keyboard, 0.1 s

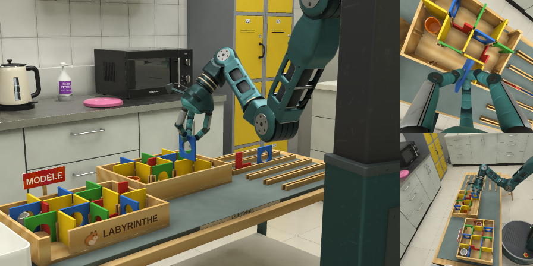R -31 315 1461, -23 94 24, 77 3 64, 2, tips 0 -13 152, 7 4 150, -7 4 150. Base. Camera 486, 0 20 98, 100 0 0

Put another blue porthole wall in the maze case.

> a4 f1 s2 q1 x2 middle -1 0 0
